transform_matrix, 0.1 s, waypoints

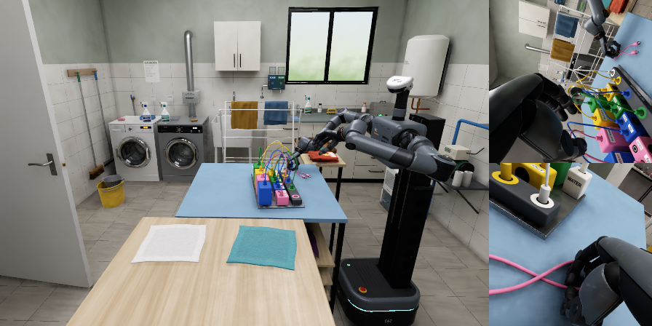R 547 -340 -1, -6 19 -98, 100 7 -5, 0, tips 18 36 107, 24 50 109, 6 44 71, -13 40 63. L 536 202 322, 63 -19 -75, -1 97 -26, 37, tips 17 -20 124, 26 -73 124, 6 -73 124, -15 -73 121. Base. Camera 956 1526 736, -4 -94 -34, -100 4 0
right matrix: -0.064 0.996 -0.060 0.547 0.980 0.075 0.186 -0.340 0.190 -0.047 -0.981 -0.001; gripper: 0.000; thumb: 0.018 0.036 0.107; index: 0.024 0.050 0.109; middle: 0.006 0.044 0.071; ring: -0.013 0.040 0.063
left matrix: -0.777 -0.010 0.629 0.536 -0.168 0.967 -0.192 0.202 -0.606 -0.255 -0.753 0.322; gripper: 0.037; thumb: 0.017 -0.020 0.124; index: 0.026 -0.073 0.124; middle: 0.006 -0.073 0.124; ring: -0.015 -0.073 0.121
base: 0.000 0.000 0.000

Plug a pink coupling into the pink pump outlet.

right matrix: -0.064 0.996 -0.061 0.547 0.980 0.074 0.186 -0.340 0.190 -0.048 -0.981 0.019; thumb: 0.020 0.050 0.101; index: 0.023 0.038 0.100; middle: 0.006 0.044 0.067; ring: -0.013 0.040 0.059
left matrix: -0.777 -0.010 0.629 0.536 -0.168 0.967 -0.192 0.201 -0.606 -0.255 -0.753 0.322; thumb: 0.018 -0.019 0.124; index: 0.026 -0.074 0.124; ring: -0.014 -0.073 0.121
